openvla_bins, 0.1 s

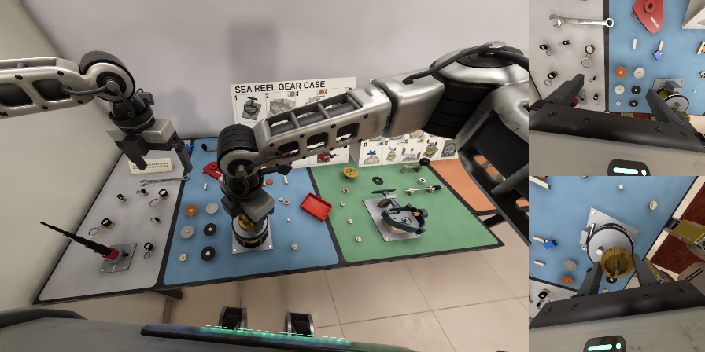R -36 99 414, 0 64 77, 68 56 -47, 53. L -250 -26 443, 0 64 77, 100 5 -5, 110. Base. Head 4 50. Camera 1305, 0 -64 -77

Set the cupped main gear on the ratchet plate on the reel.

128 129 129 128 128 128 100 128 128 128 128 128 128 255 128 128 128 128 128
